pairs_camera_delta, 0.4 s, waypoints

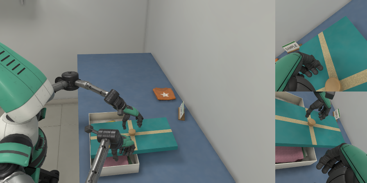R -77 270 1036, -6 85 53, 46 -44 77, 28, tips 15 25 124, 21 68 125, 4 68 125, -12 68 122, -27 70 110. L -30 187 1320, -4 85 53, -95 13 -28, 67, tips 15 -7 125, 21 -89 126, 4 -87 125, -12 -89 122, -27 -87 109. Base. Camera 990, 7 -85 -52

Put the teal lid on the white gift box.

R: position x=+0 y=+0 z=+0 grip=-1 thumb thumb_x=+0 thumb_y=+0 thumb_z=+0 index index_x=+0 index_y=+0 index_z=+0 middle middle_x=+0 middle_y=+0 middle_z=+0 ring ring_x=+0 ring_y=+0 ring_z=+0 little little_x=+0 little_y=-1 little_z=+0 | L: position x=+4 y=+11 z=+0 grip=-6 thumb thumb_x=+0 thumb_y=-2 thumb_z=+0 index index_x=+0 index_y=+4 index_z=+0 middle middle_x=+0 middle_y=+3 middle_z=+0 ring ring_x=+0 ring_y=+4 ring_z=+0 little little_x=-1 little_y=+0 little_z=+0 | base forward=+0 left=+0 turn_left=+0.0
